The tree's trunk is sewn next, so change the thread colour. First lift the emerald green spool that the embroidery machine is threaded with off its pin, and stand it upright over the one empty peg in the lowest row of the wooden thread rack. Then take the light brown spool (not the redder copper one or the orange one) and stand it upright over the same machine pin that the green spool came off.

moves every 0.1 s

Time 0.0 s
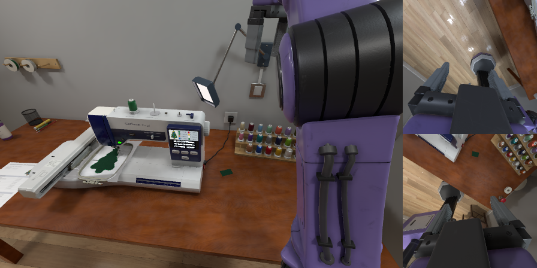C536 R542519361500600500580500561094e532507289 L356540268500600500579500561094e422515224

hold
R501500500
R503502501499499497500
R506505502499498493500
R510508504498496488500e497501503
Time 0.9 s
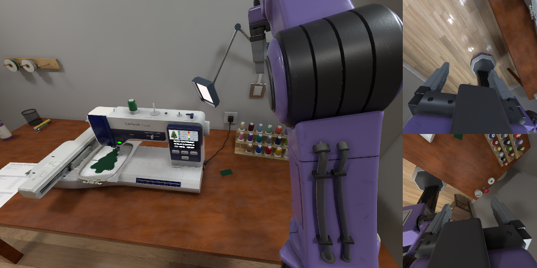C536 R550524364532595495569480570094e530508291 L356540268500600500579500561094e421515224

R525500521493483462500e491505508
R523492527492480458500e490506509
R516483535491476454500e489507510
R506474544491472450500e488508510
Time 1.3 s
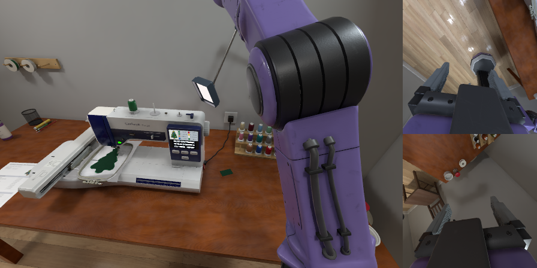C536 R558521374575566500534462586094e527510294 L356540268500600500579500561094e422515224

R490467554490468447500e488508510
R470461563490464444500e487509510
R445457570490460442500e488509510
R420457574489456440500e489510511
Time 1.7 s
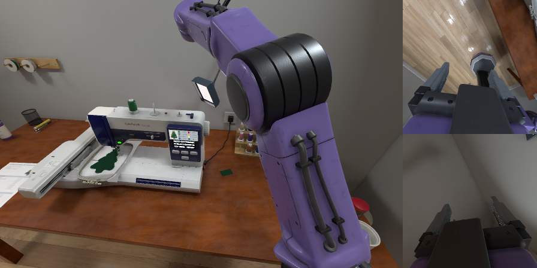C536 R547507396594509533470474592094e523514298 L356540268500600500579500561094e422515224

R397460574489454438500e492510512
R378468570489453437500e495510514
R363479560489453435500e499509515
R354494546490454434500e503508516
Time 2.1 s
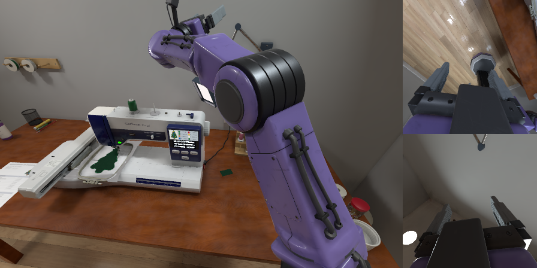C536 R505496420549460578426529561094e521518304 L356540268500600500579500561094e422515224

R350511528491456433500e506508516
R353530509493459433500e507508517
R361546492496462433500e507509517
R374561478499464434500e508509517
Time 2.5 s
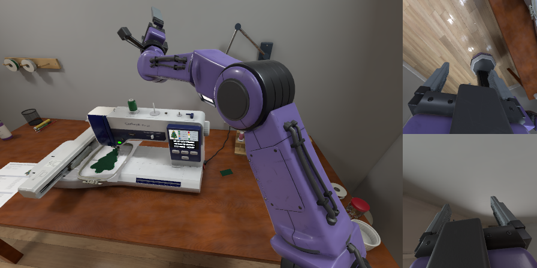C536 R455507424473460587454585525094e522521310 L356540268500600500579500561094e422515224

R393571468501467435500e508510517
R414577463503471437500e510510517
R436579462506475439500e510510517
R457576466509479442500e510511517
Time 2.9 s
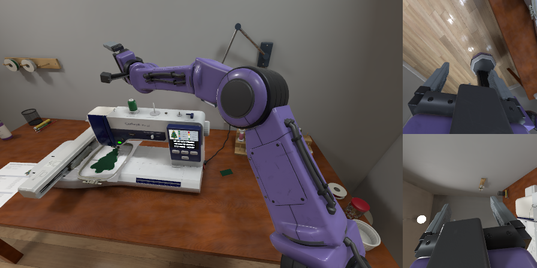C536 R425534412428497570518596522094e523525315 L356540268500600500579500561094e422515224

R476571472512482445500
R491564480513486449500e510511516
R503554488514489453500e509511515
R513544496515492458500e508510513
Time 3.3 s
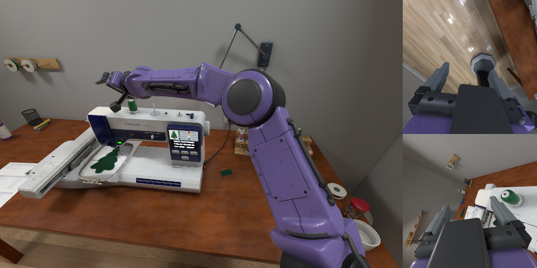C536 R421556406428533561564564542094e526528319 L356540268500600500579500561094e422515224

R518534501516495462500e508510511
R521525506515497466500e507508510
R521517509514499470500e505507508
R521511511513500475500e503506507
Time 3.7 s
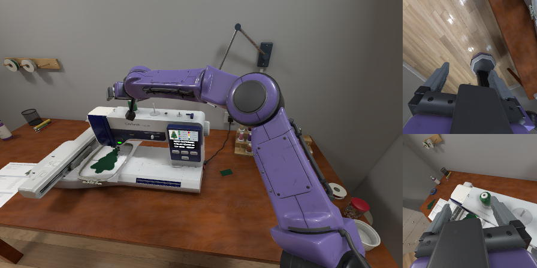C536 R429564408443549566581525553094e528531323 L356540268500600500579500561094e422515224

R519506510512501480500e503505505
R516503509510501484500e502504504
R512501507507501488500e501503503
R509500505504501492500e500502502
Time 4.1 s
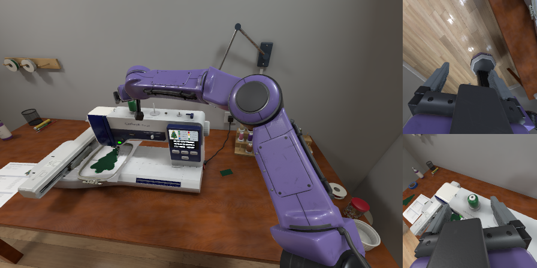C536 R434565411453551572585503553094e529532325 L356540268500600500579500561094e422515224

R505499503502501496500e500501501
hold
hold
hold
R499500500500500500468
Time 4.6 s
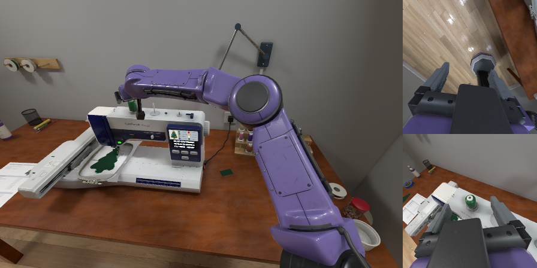C536 R435565412455552573585500553094e529533325 L356540268500600500579500561094e422515224

hold
hold
hold
R501500499
hold
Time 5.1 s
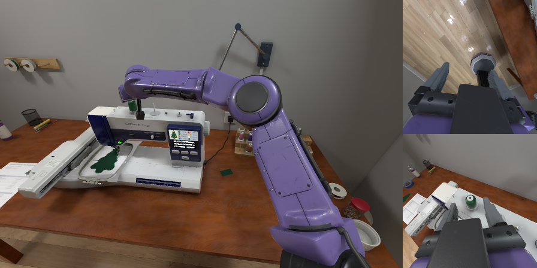C536 R435565412455552573585500553062e529533325 L356540268500600500579500561094e422515224

hold
hold
R499501501500500500482
R496507507
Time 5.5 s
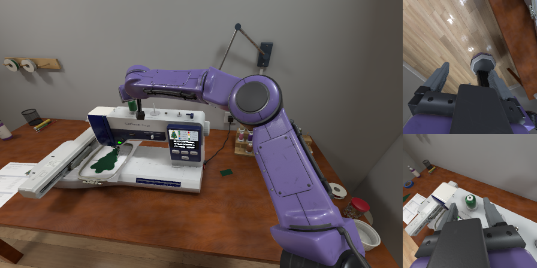C536 R435565412455552573585500553062e529533325 L356540268500600500579500561094e422515224

R492515513499500499500
R488521518
R487523520
R487521519
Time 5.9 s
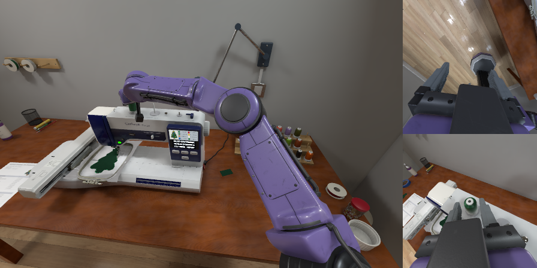C536 R432571417455553572585500553044e523539327 L356540268500600500579500561094e422515224

R490517516
R494510509
R498504504
hold
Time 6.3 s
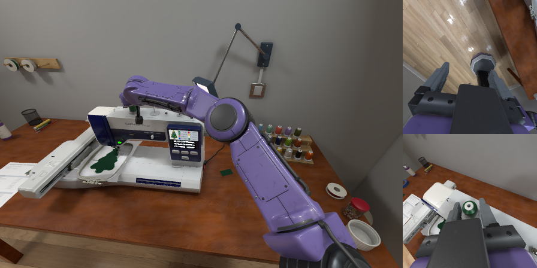C536 R429576421455553572585500553044e519545328 L356540268500600500579500561094e422515224

R500500500
hold
R500500500500500500495
R500500500
R500500500500500500495
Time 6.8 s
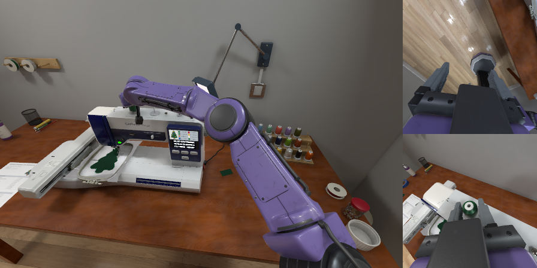C536 R429576421455553572585500553039e519545328 L356540268500600500579500561094e422515224

R500500500500500500495
R500500500500500500495
R500500500500500500495
hold
R500500500500500500495
R500498500
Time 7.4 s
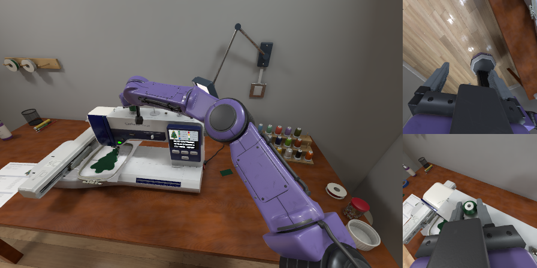C536 R429576421455553572585500553033e518545328 L356540268500600500579500561094e422515224

R500490500500500500504
R500480500
R500470499
R500465499
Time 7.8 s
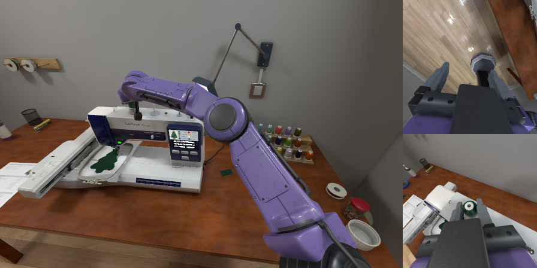C536 R429571421455553572585500553033e518545328 L356540268500600500579500561094e422515224

R500465499
R502469498
R511478489e518482499
R522485478e541468499
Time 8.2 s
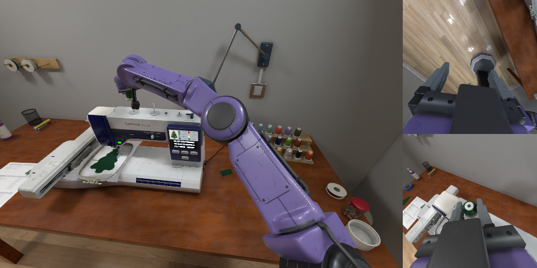C536 R430560420455553572585500553033e518542326 L356540268500600500579500561094e422515224

R536491468
R547493462
R555498464499504500500
R560502470498509500500e556469481
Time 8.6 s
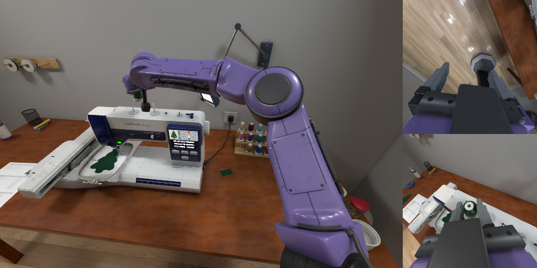C536 R444557408455552573585500552033e539527323 L356540268500600500579500561094e421515224

R564507477498514499500e549476479
R566508481499515499500e546481479
R568509483499515499500e544485477
R568508483499515499500e543488477
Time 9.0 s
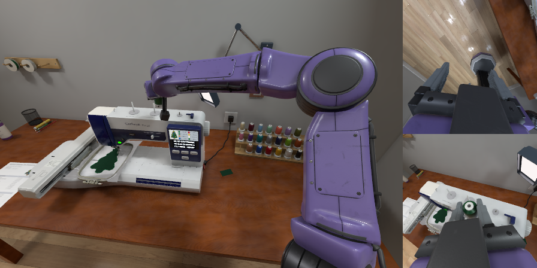C536 R466559400468552579593500538033e556520315 L356540268500600500579500561094e422515224

R569508482499515500500e544494479
R568509482499515499500e551509490
R568511485499515499500e561536510
R568514489500516499500e564560524
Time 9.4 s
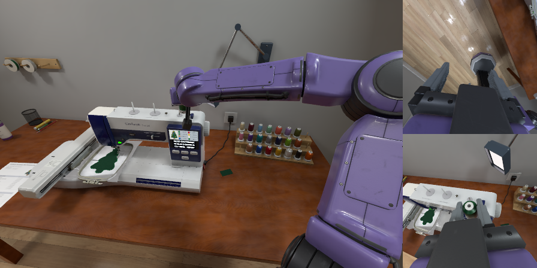C536 R487561395480553583597500524033e574522311 L356540268500600500579500561094e422515224

R568518496500516500500e558572526
R567522503500517500500e548575521
R562527510500515500500e538577516
R557531517500512499500e530580511
